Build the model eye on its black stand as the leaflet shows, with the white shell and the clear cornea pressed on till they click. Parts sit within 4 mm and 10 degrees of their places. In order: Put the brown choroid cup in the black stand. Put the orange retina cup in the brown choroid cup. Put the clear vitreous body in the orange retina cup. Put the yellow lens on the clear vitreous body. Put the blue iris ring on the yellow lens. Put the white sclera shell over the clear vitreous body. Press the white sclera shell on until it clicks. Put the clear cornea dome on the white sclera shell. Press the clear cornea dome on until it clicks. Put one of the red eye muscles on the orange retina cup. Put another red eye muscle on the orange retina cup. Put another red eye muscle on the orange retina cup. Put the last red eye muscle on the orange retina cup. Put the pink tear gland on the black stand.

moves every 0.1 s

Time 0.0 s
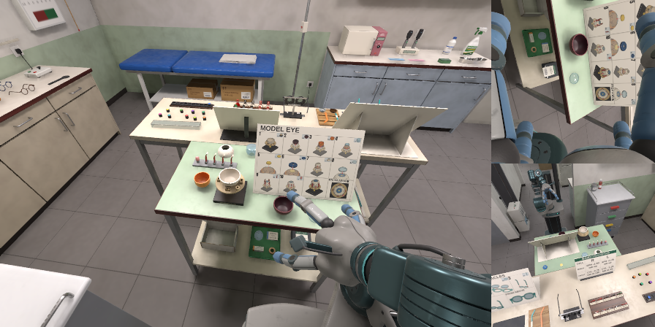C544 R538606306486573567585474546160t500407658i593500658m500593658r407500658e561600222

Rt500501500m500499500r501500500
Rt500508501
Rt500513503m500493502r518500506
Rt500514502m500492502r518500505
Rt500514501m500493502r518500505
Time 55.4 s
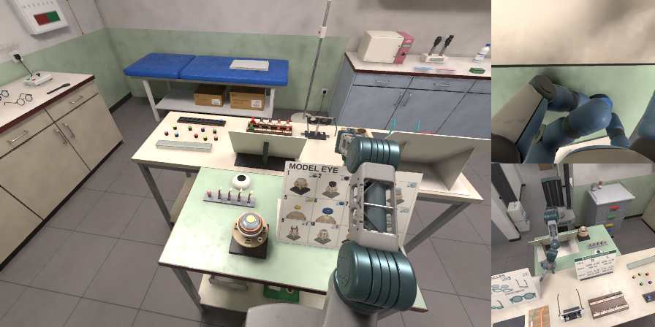C544 R620684397530595491564473428038t500514641i626500636m500571657r524500599e579587346

Rm500492500
Rm500492500
Rt500501499m500490500
Rt500502498m500489500
Rm500489500
Rt500503497m500489500
hold
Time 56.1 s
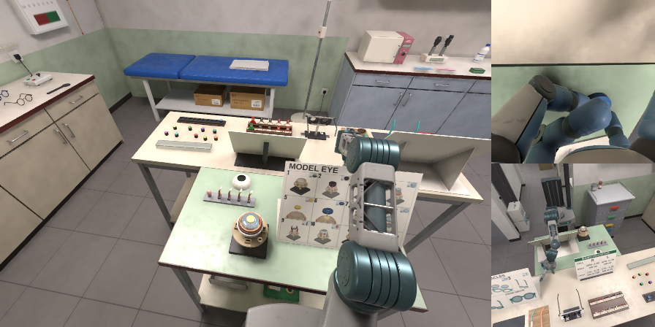C544 R620684397530595491564473428033t500513641i626500636m500566658r524500599e579587346

hold
R498489500500499500500
R495476500500498500500
R486464500500495500500
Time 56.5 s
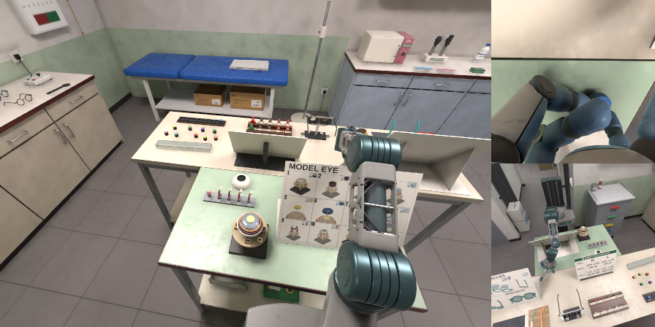C544 R620681397530595491565473429033t500514640i626500636m500566658r524500599e577584345

R477459499500493500500
R470456499500490500500
R466457498500488500500
R463458498500488500500
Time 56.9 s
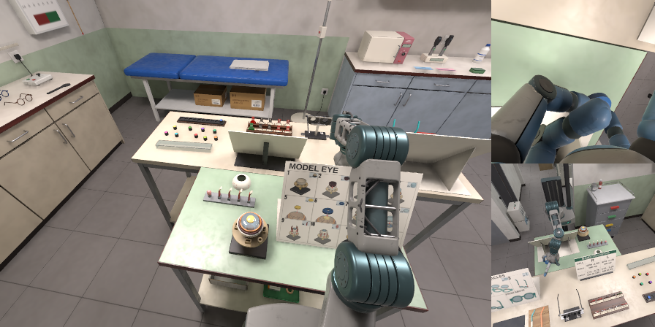C544 R608662397531595497575473439033t500514640i626500636m500566658r524500599e570572337

R463459498500488499500
R462460497500488499500
R462460496500488500500e483484480
R462461495500488500500
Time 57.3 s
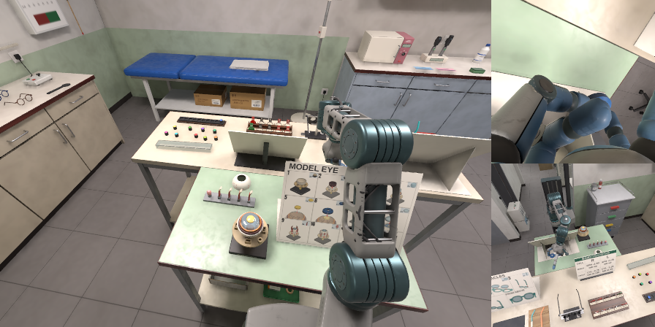C544 R594647396532595503583473451033t500514640i626500636m500566658r524500599e562563328

R462461493500487500500
R461462492500488499500
R461462490500488499500
R462463486501489499500
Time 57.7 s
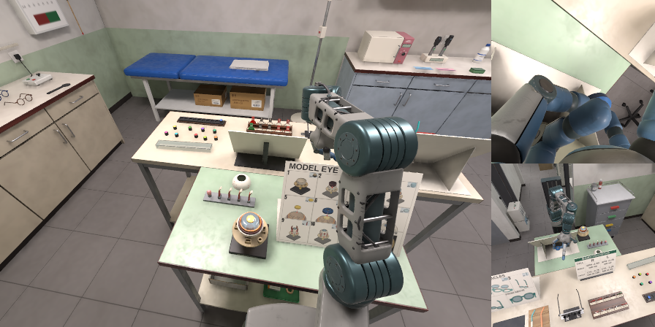C544 R576628393532594511591473469033t500514640i626500636m500566658r524500599e554557319

R462465482501490499500
R462468477501490499500
R462472473502491500500
R464478466502491500500
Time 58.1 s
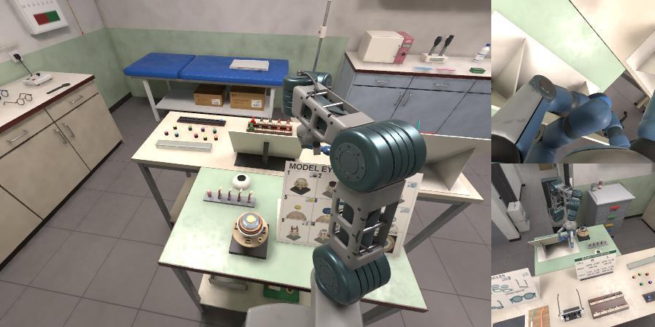C544 R560614384530594519595473482033t500514640i626500636m500566658r524500599e549552307

R464485461501490499500
R463494460500489499500
R463501460500488500500
R464508460499486500500
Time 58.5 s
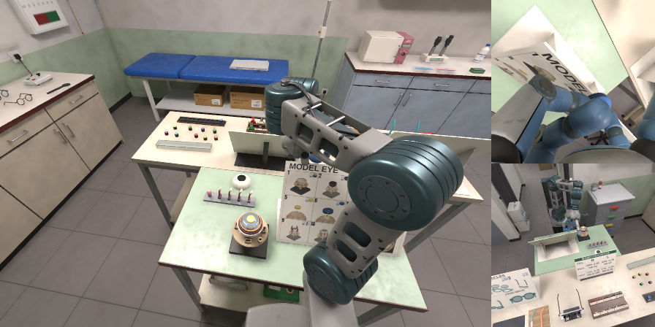C544 R546610370528593525596473495033t500514640i626500636m500566658r524500599e551550292

R463513461498484500500e517502482
R462517463497483500500
R462519465497483500500
R462521466496483500500
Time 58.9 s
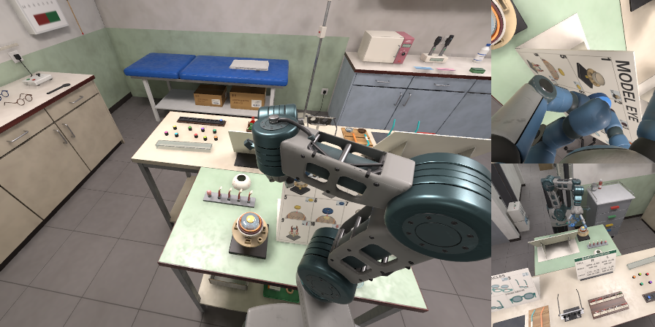C544 R528617352521593530594472520033t500514640i626500636m500566658r524500599e558552286

R461523466496482499500
R462524467496481499500
R462525468496481500500
R464526470496482500500
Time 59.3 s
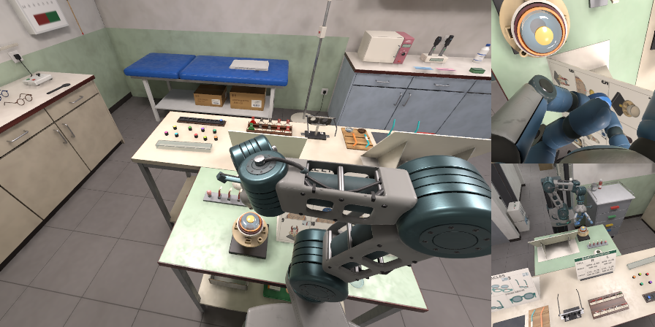C544 R512627339515594531584472546033t500514640i626500636m500566658r524500599e560554287

R467525473497484499500
R474522481498488499500
R483519489498492500500e492495505
R492511496e497496504
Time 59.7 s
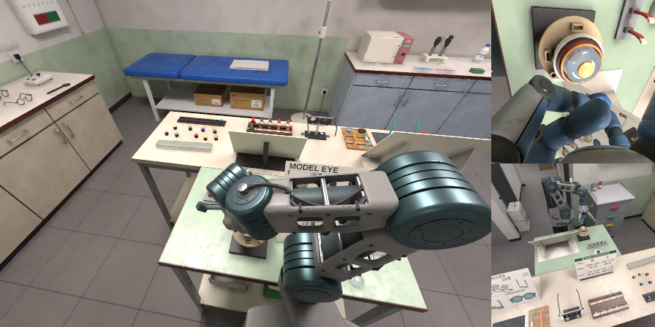C544 R502636331512594531575471560033t500514640i626500636m500565658r524500599e556553290

R498504499
hold
hold
hold
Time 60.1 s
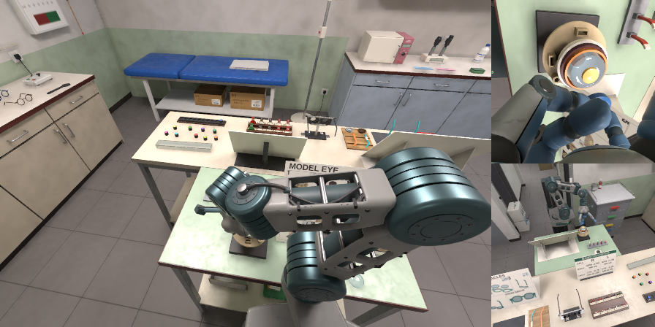C544 R501638330510595530574472562033t500514640i626500636m500565658r524500599e556553290

hold
R496509505
R492519509e483493503
R492524509e481493506
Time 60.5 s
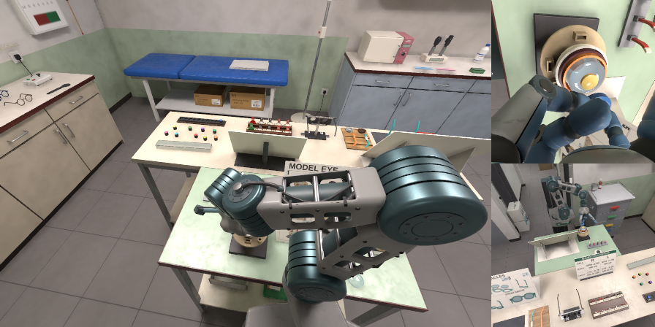C544 R499642332511595530574472562033t500514640i626500636m500565658r524500599e552552290

R494522507e484495507
R497517504
R499512501
R500507500
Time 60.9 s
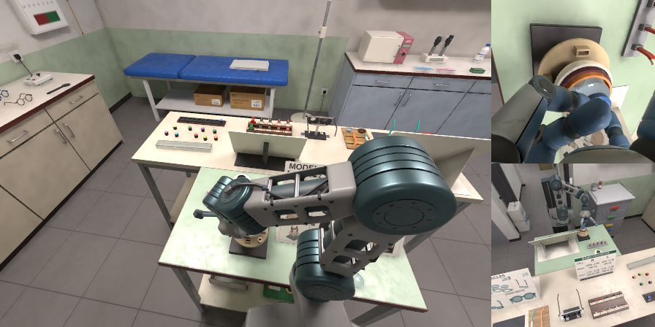C544 R497649334511595530574472562033t500514640i626500636m500565658r524500599e546551292

hold
R500500500
hold
Rt500498502m500507500
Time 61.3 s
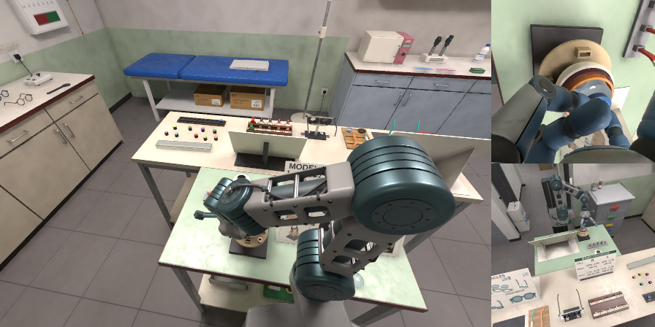C544 R497650334510595530574473562033t500514640i626500636m500565658r524500599e546551293

Rt500497503m500510499
Rt500496504m500511499
Rt500499501
Rt500501499m500502500
Rt500502498m500499501
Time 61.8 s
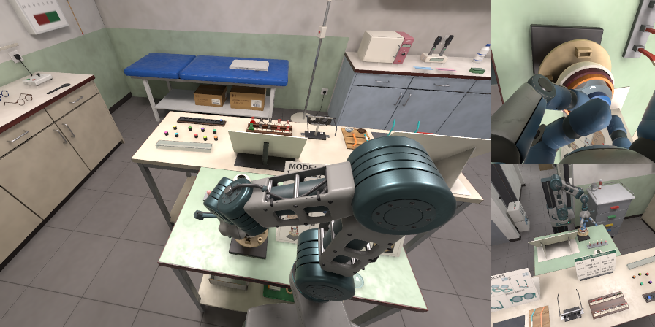C544 R497650334510595530574473562045t500512642i626500636m500576657r524500599e546551292

Rm500498501
hold
Rt500500501m500499500
Rt500500501
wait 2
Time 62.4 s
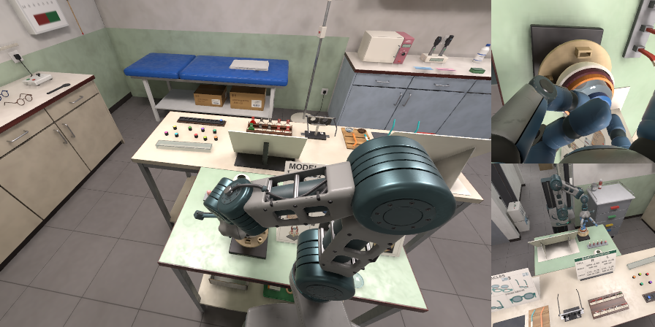C544 R497650334510595530574473562042t500513642i626500636m500574658r524500599e546551293

R500489503
R500479509500500502500
R501482525501502505500
R502491542501503507500
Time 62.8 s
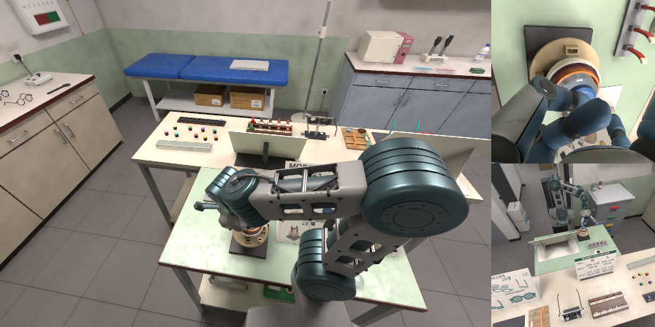C544 R497644339507595530575475561042t500513642i626500636m500574658r524500599e549551292

R502499553501504508500
R502504556502504509500e493500515
R502507556503504509500
R502509555503504510500
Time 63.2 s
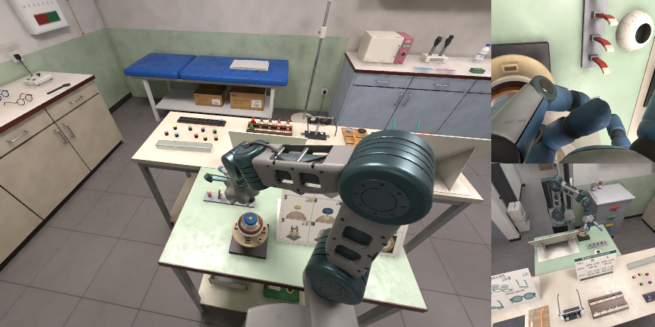C544 R498645361498595531581483556042t500513642i626500636m500574658r524500599e545551298

R501510554503504510500
R502511554503505510500
R502513554504505510500
R501515554504505510500
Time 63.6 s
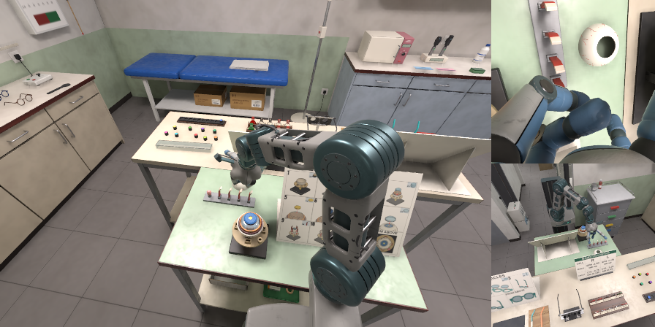C544 R498650384488593535586492550042t500513642i626500636m500574658r524500599e542554310

R500517551504504509500
R501519546504504508500
R500521532503503506500
R499520517
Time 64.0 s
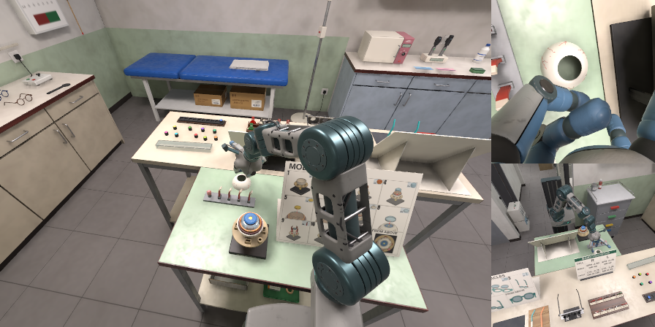C544 R499657403481590540590499545042t500513642i626500636m500574658r524500599e539560323

R498512506
R498504501
hold
hold
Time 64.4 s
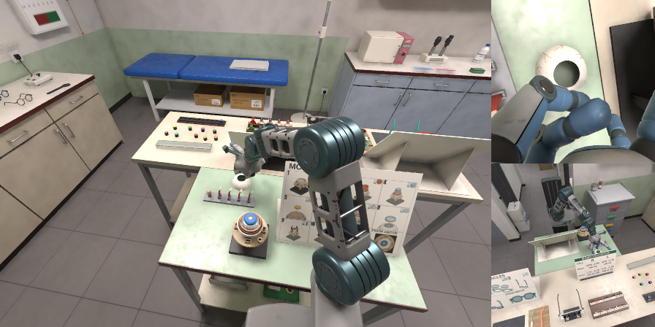C544 R498660405480589540590500544042t500513642i626500636m500574658r524500599e538562325

Rt500489509m500490500
Rt500481512m500487501
Rt500487504m500487500
Rt500487502m500491500
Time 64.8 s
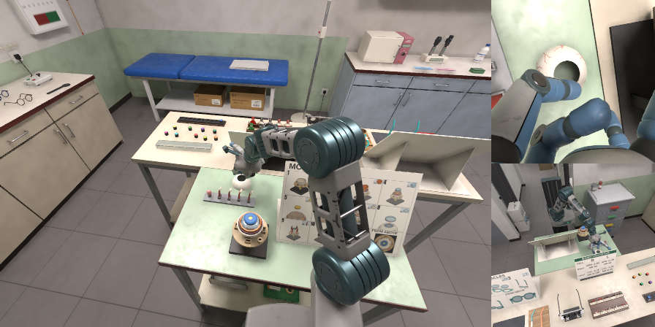C544 R498660405480589541590500544046t500498651i626500636m500563658r524500599e538562325

Rt500485503m500495499
Rt500482506
Rt500481505
Rt500481504
